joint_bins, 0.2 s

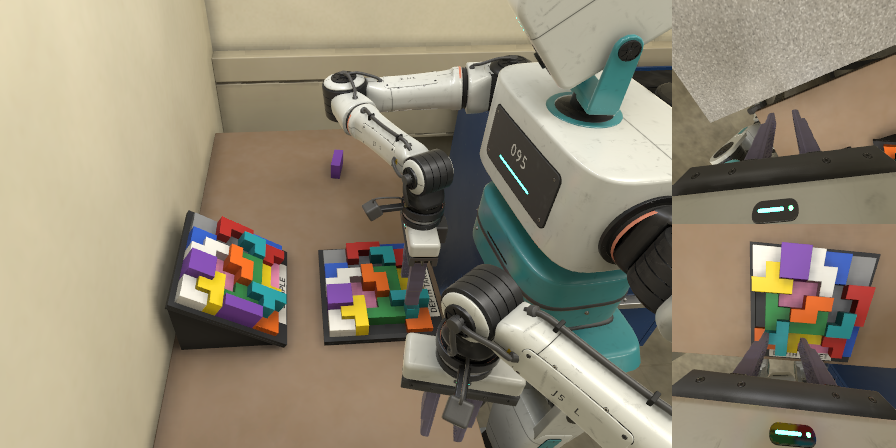R joints 83 17 -87 125 85 -94 -63, 279 -19 70, 0 1 -100, -16 -99 -1, 56. L joints 105 72 -94 131 100 -94 -50, 329 281 138, 0 0 -100, 94 -34 0, 31. Torso joints 379. Base. Camera 526 560 778, -13 -73 -67, -99 17 1

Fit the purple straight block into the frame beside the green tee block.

126 155 131 143 129 128 142 99 128 128 128 128 128 128 128 63 128 128 128 128
